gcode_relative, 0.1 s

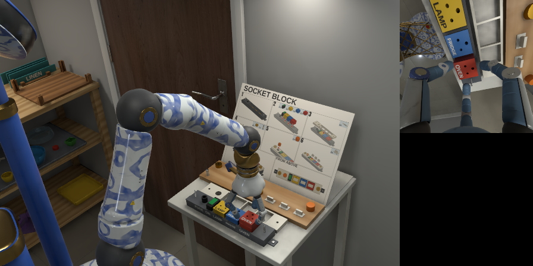R 454 29 73, 0 0 -100, 87 -50 0, 56, tips 0 -36 147, 32 18 146, -31 18 147. Base. Camera -102 -731 934, 41 75 -52, 84 -53 -10

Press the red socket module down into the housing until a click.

G91 G1 X0.0 Y0.0 Z0.0 A0.0 B0.0 C0.0 S46.8
